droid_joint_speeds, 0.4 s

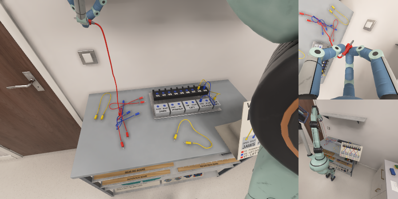R joints -42 9 52 -9 83 37, 437 322 1425, 42 28 -86, 90 -2 43, 6, tips 0 -15 145, 6 7 143, -6 7 143. Torso joints 274. Base. Camera 52 202 1523, 67 -7 -74, -10 -99 0

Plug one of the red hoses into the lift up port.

[0.00, 0.00, -0.01, 0.00, 0.01, 0.00, 1.00, 0.000, 0.000, 0.000, 0.000, 0.000, 0.000, 0.000, 0.000, 0.000, 0.000, 0.000, 0.000, 0.000]
